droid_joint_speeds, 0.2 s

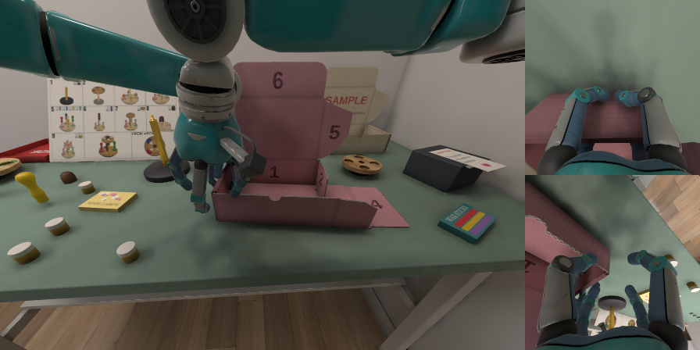R joints 81 16 -75 94 68 -81 10, 406 65 946, 20 14 -97, 9 98 16, 59, tips 0 -36 123, 36 0 123, 0 36 123, -37 0 123. L joints 79 19 -82 61 86 -76 -87, 522 57 873, -2 0 -100, 81 59 -1, 12, tips 0 13 120, 13 0 121, 0 -12 118, -11 0 118. Torso joints 488. Base. Head -3 30. Camera 167 -5 1106, 86 -5 -50, -5 -100 0

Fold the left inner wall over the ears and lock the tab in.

[-0.12, 0.36, 0.09, 0.33, 0.15, -0.03, -0.05, 0.53, 0.000, 0.000, 0.000, 0.000, 0.000, 0.000, 0.000, 0.000, 0.000, 0.000, 0.000, 0.000, -0.06, 0.24, 0.01, 0.28, -0.02, 0.01, 0.11, 1.00, 0.000, 0.000, 0.000, 0.000, 0.000, 0.000, 0.000, 0.000, 0.000, 0.000, 0.000, 0.000, 0.000, 0.000, 0.000, 0.00, 0.00, 0.00]
